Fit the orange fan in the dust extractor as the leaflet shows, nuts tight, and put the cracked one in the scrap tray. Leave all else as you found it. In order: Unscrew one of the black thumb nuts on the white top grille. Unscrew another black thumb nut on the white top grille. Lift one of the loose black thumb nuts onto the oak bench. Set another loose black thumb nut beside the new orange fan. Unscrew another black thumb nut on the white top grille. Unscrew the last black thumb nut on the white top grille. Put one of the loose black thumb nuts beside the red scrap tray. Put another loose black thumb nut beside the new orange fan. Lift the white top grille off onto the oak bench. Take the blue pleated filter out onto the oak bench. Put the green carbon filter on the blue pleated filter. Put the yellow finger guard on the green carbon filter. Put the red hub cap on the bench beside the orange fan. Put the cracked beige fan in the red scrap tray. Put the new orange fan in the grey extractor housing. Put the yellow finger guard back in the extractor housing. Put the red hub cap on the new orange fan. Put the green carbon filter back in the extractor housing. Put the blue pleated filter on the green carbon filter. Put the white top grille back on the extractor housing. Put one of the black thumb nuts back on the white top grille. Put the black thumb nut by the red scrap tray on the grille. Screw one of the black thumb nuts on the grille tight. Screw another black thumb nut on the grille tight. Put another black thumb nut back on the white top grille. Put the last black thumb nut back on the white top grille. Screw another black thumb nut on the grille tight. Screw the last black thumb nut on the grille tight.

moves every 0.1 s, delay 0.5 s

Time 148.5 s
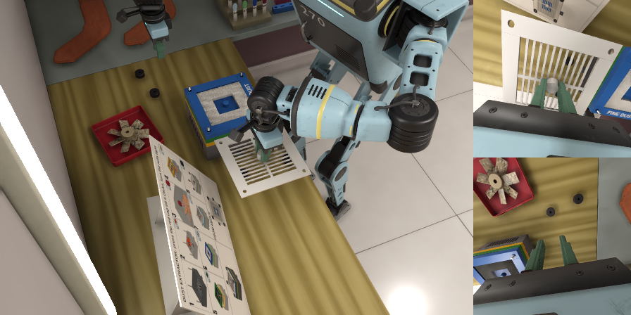C554 R451766539500600500463500593029e458717616 L523771450500600500461500592022e597708424

L476500550e462498529
L477500548e465499530
L479500545e468502530
L484499534e477501524
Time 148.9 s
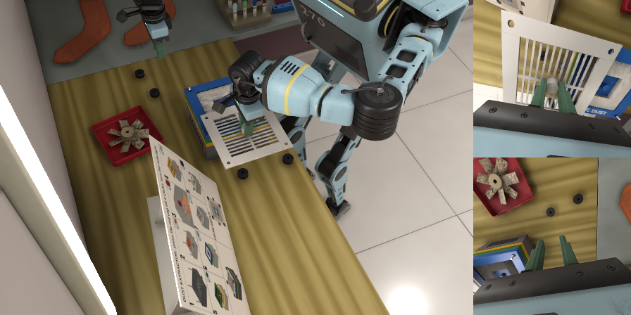C554 R451766539500600500463500593029e458717616 L512771474500600500461500592022e576708434

L489499522e485500517
L495499510
L499501503
hold
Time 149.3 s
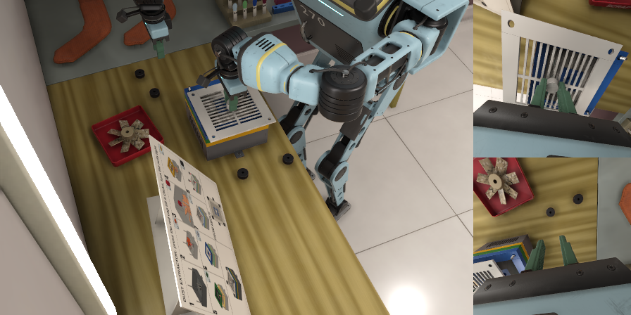C554 R451766539500600500463500593029e458718616 L502771495500600500461500592022e561708447

hold
L503503501
L505506502
L504507501
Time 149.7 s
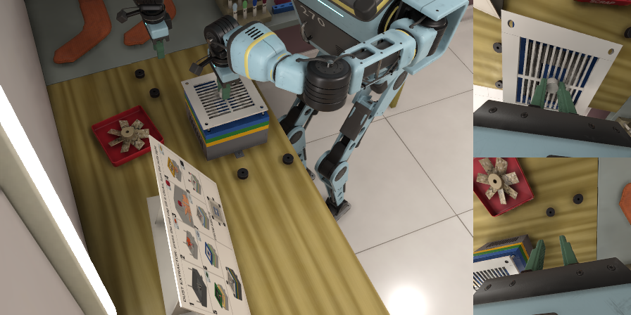C554 R451766539500600500463500593029e458718616 L499771501500600500461500592022e557708451

L501506500
L500506500
L500506500
L500507500
L500507500
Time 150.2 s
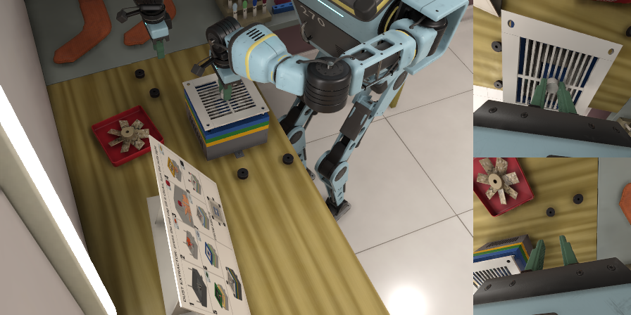C554 R451766539500600500463500593029e458718616 L500773501499600500461500592022e557709451

L500506500
L500504500500500500521
hold
hold
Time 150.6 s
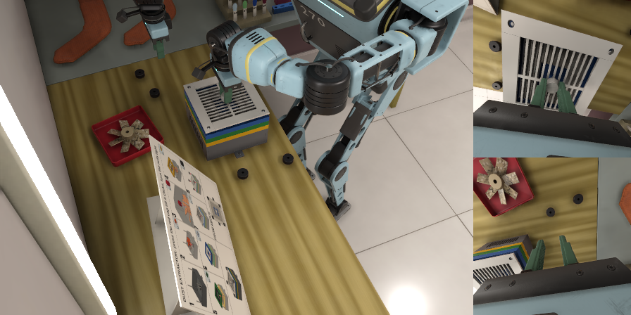C554 R451766539500600500463500593029e458718616 L500776501500600500461500592022e557711451

hold
hold
hold
R499506500500493500519 L500493500500504500500
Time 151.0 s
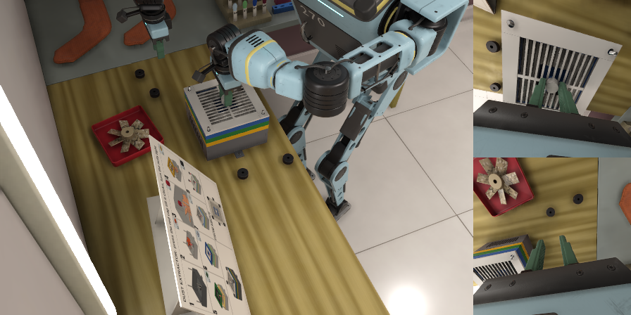C554 R451766539500600500463500593029e458718616 L500778501500600500461500592040e557712451

R497512499500483500500 L500484500500508500500
R494521498500472500500 L502474499500514500500
R493528497500463500500 L505469497500518500505e506481496
R492533498500457500500 L511474492500521500500
R491535498500454500500 L519485487500522499500
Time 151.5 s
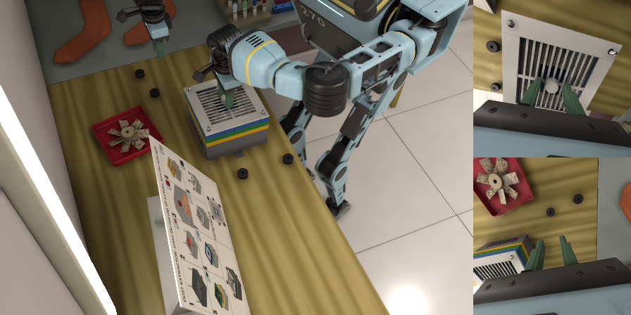C554 R451766539500600500462500592029e458718616 L500778501500600500462500592043e557712451

R491537497500452500500e500511495 L528500482500523499500
R492535496500452500500e500510494 L535509477500523500500
R492533497500455500500e500510493 L539516474500524500500
R493530498500459500500e500509493 L540517473500524500500
